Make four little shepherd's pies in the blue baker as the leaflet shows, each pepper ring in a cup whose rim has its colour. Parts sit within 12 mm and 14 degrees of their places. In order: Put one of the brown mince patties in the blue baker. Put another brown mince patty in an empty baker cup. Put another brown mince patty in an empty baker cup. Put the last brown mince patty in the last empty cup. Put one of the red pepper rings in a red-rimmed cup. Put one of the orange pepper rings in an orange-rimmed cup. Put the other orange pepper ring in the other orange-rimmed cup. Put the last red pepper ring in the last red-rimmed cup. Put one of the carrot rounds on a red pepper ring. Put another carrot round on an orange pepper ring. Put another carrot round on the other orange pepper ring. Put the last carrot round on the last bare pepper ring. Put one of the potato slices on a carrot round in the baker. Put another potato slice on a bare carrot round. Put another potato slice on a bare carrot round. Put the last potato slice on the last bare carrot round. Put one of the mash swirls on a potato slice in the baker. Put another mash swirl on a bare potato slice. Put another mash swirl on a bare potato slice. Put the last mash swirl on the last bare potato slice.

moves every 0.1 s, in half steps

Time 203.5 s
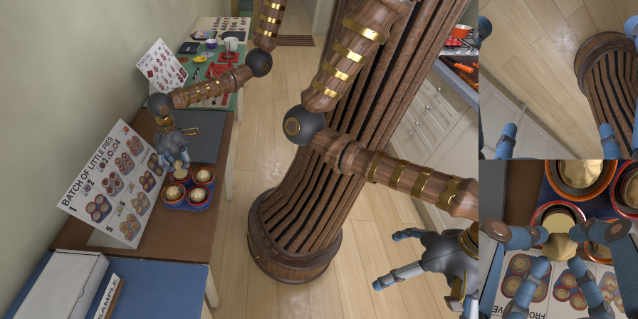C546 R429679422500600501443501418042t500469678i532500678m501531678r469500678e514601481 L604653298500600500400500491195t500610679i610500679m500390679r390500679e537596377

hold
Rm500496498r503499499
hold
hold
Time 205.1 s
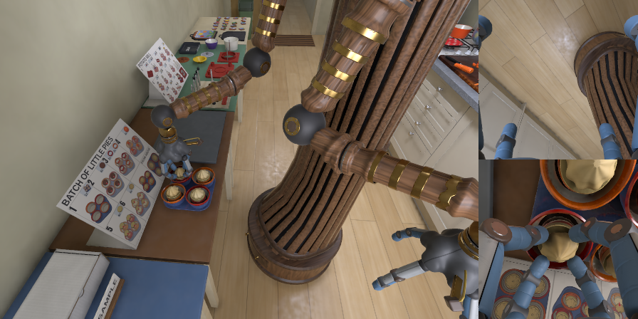C546 R429692422500600500443500418042t500469678i532500678m500531678r469500678e513600480 L604653298500600500400500491195t500610679i610500679m500390679r390500679e537596377

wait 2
R500498502t500502499i497500499m500498499r502500499
R500496502t500499500i499500500m500499500r501500500
R502492502i501500500m500501500r499500500
R502490502t500498500i502500500m500502500r498500500
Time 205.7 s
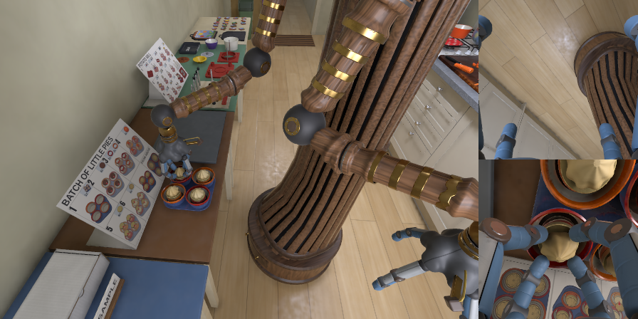C546 R429691422500600500443500418044t500468679i533500678m500532678r469499679e513600480 L604653298500600500400500491195t500610679i610500679m500390679r390500679e537596377

R500486502t500498500i503500500m500503500r497500500
R500480502t500497500i503500500m500503500r497500500
R503466504t500491500i509500500m500509500r491500500
R501452506t500486500i514500500m500514500r486500500
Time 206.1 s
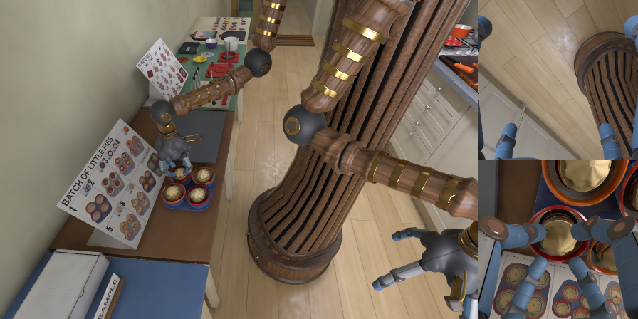C546 R429688422500600500443500418050t500465679i536500678m500535678r466499679e514601481 L604653298500600500400500491195t500610679i610500679m500390679r390500679e537596377

R502438520t500483500i518500500m500518500r482500500
R503432540t500482500i519500500m500519500r481500500
R505448570t500483500i519500500m500519500r481500500
R504472597t500488500i512500500
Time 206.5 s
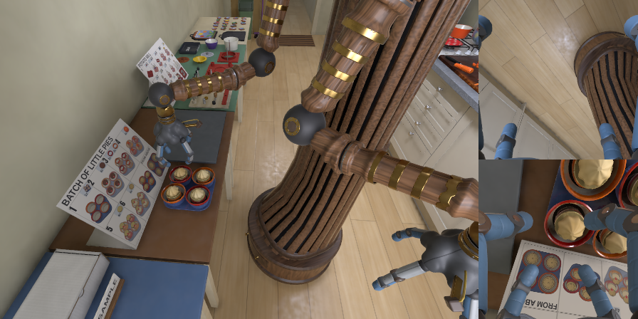C546 R429673430500600500443500418097t500441679i559500678m500558678r443500679e519602485 L604653298500600500400500491195t500610679i610500679m500390679r390500679e537596377

R504486609
R504488609
R506488609
R506488607
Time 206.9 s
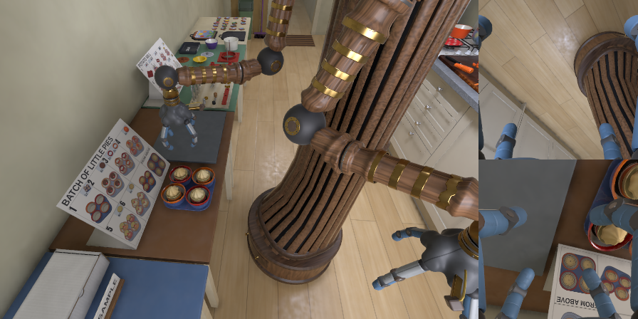C546 R430670454500600499443499418110t500435679i565500678m500565678r436500679e528604491 L604653298500600500400500491195t500610679i610500679m500390679r390500679e538596377

R506490597
R506490584
R504492564
R502494544
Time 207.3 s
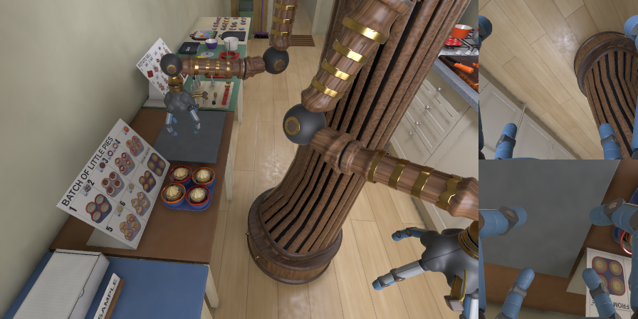C546 R431668472500600499443500418110t500435679i565500678m500565678r436500679e533605495 L604653298500600500400500491195t500610679i610500679m500390679r390500679e537596377

R502498522
R501500508
R502500502
hold
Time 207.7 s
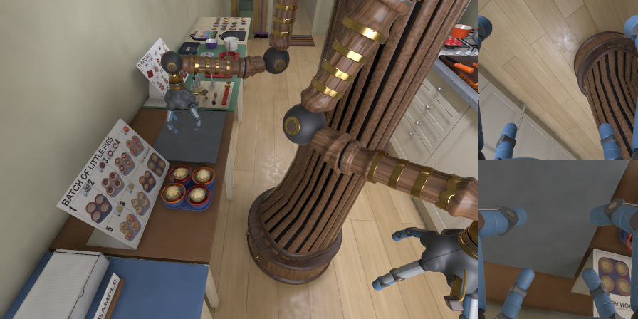C546 R431668475500600500443500418110t500435679i565500678m500565678r436500679e533605495 L603653298500600500400500491195t500610679i610500679m500390679r390500679e537596377

hold
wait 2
R502498500
hold
hold
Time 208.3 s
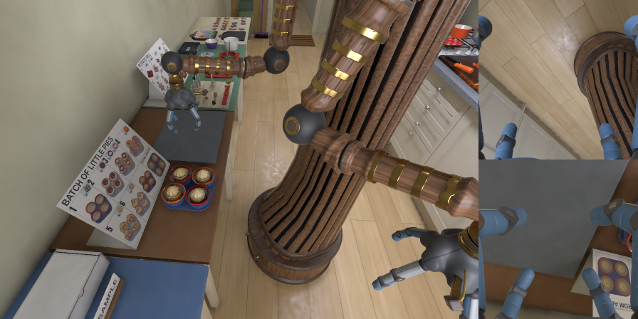C546 R431668475500600500443500418110t500435679i565500678m500565678r436500679e533605495 L604653298500600500400500491195t500610679i610500679m500390679r390500679e537596377

R502500502
hold
hold
hold
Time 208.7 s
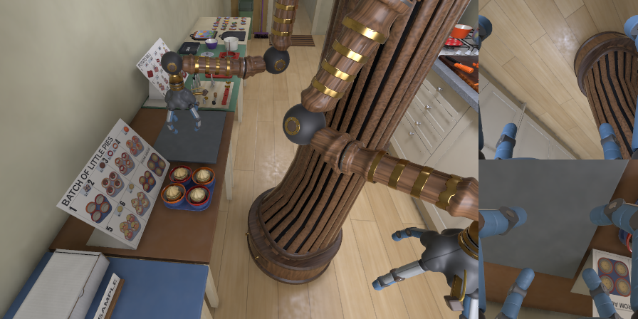C546 R431668475500600500443500418110t500435679i565500678m500565678r436500679e533605495 L604653298500600500400500491195t500610679i610500679m500390679r390500679e537596377

hold
hold
hold
hold
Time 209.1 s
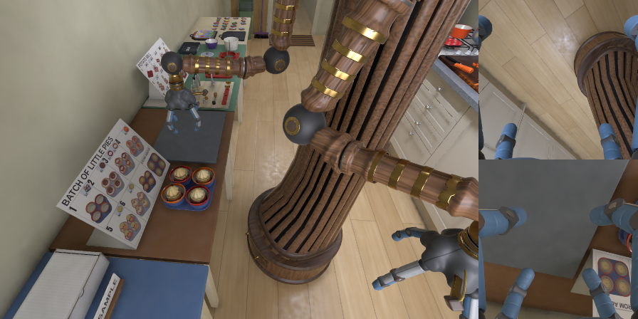C546 R431668475500600500443500418110t500435679i565500678m500565678r436500679e533605495 L604653298500600500400500491195t500610679i610500679m500390679r390500679e537596377

done
